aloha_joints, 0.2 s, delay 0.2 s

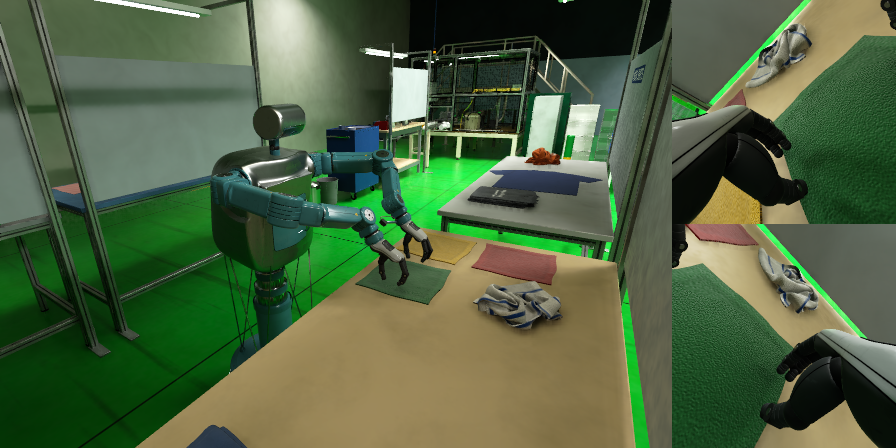R joints 99 14 -107 86 51 -65 85, 595 -29 850, -1 0 -100, 100 2 -1, 43, tips 15 18 124, 21 76 126, 4 76 125. L joints 103 38 -114 99 48 -55 82, 593 186 840, 0 0 -100, -100 -2 0, 43, tips 15 -18 124, 21 -76 125, 4 -76 125. Torso joints 247. Base. Camera 1040 -1016 1435, -52 78 -34, 84 55 -3
[1.796, 0.667, -1.998, 1.724, 0.842, -0.962, 1.426, 0.45, 0.015, -0.018, 0.124, 0.021, -0.076, 0.125, 0.004, -0.076, 0.125, 1.728, 0.253, -1.870, 1.503, 0.899, -1.128, 1.490, 0.45, 0.015, 0.018, 0.124, 0.021, 0.076, 0.126, 0.004, 0.076, 0.125, 0.247, 0.000, 0.000, 0.000]

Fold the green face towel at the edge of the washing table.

[1.753, 0.644, -1.996, 1.693, 0.803, -0.950, 1.448, 0.45, 0.015, -0.018, 0.124, 0.021, -0.076, 0.125, 0.004, -0.076, 0.125, 1.669, 0.220, -1.883, 1.442, 0.841, -1.095, 1.508, 0.45, 0.015, 0.018, 0.124, 0.021, 0.075, 0.126, 0.004, 0.076, 0.125, 0.247, 0.000, 0.000, 0.000]
